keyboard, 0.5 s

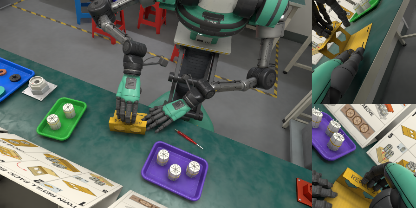R -19 598 469, 0 99 -12, -6 -12 -99, 61, tips 15 9 124, 21 84 125, 4 85 125, -12 85 122, -28 87 109. L 108 708 511, -20 97 -11, 89 22 40, 32, tips 55 -104 74, 27 -145 95, 4 -156 99, -18 -145 97, -39 -118 91. Base. Camera 1470, 8 75 65, 99 -11 0

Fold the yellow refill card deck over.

R> a1 f8 s19 i2 x1 middle 0 -1 1 L> x16 index -1 1 1 middle 0 3 3 ring 1 0 1
